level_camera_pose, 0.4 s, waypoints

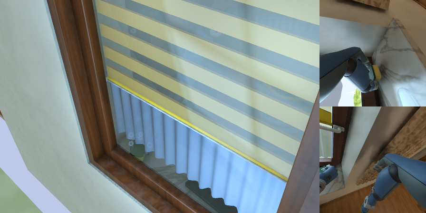R -80 780 1420, 0 100 0, -100 0 -5, 154, tips 26 -17 196, 37 167 199, 7 168 200, -22 168 194. L -137 1172 1072, -24 65 -73, 95 0 -31, 26, tips 26 -38 199, 27 -110 201, 11 -70 113, -18 -66 100. Camera 2129, -2 65 76, 100 4 0
R480695605500600500400500495154t500500500i500500500m500500500r500500500 L466793518476565427595500469026t500500500i500500500m500500500r500500500

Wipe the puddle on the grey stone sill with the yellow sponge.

L478795521461564434586500449010t501495499i500505499m499500504r500501504
